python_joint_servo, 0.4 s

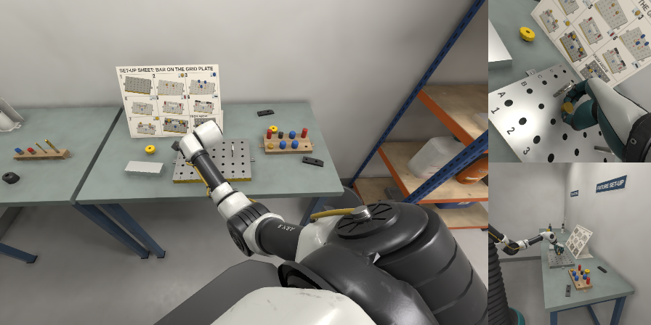R joints 30 -1 71 -9 -65 13, 610 -240 43, 0 0 -100, 98 -20 0, 18, tips 15 32 124, 24 65 125, 6 65 125, -10 43 56, -22 42 50. Torso joints 441. Base. Head -35 50. Camera 56 -48 679, 52 -37 -77, -58 -81 0
arm.servo_j([0.521, -0.024, 1.248, -0.161, -1.130, 0.229])
arm.gripper.move(0.018)
arm.move_thumb(0.015, 0.032, 0.124)
arm.move_index(0.024, 0.065, 0.125)
arm.move_middle(0.006, 0.065, 0.125)
arm.move_ring(-0.010, 0.043, 0.056)
arm.move_little(-0.022, 0.042, 0.050)
torso.move(0.441)
base.move(0.000, 0.000, 0.000)
head.move(-0.619, 0.879)

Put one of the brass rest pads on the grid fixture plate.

arm.servo_j([0.518, -0.024, 1.240, -0.161, -1.121, 0.231])
arm.gripper.move(0.003)
arm.move_thumb(0.017, 0.045, 0.120)
arm.move_index(0.023, 0.057, 0.123)
arm.move_middle(0.006, 0.058, 0.122)
arm.move_ring(-0.010, 0.043, 0.055)
arm.move_little(-0.021, 0.041, 0.051)
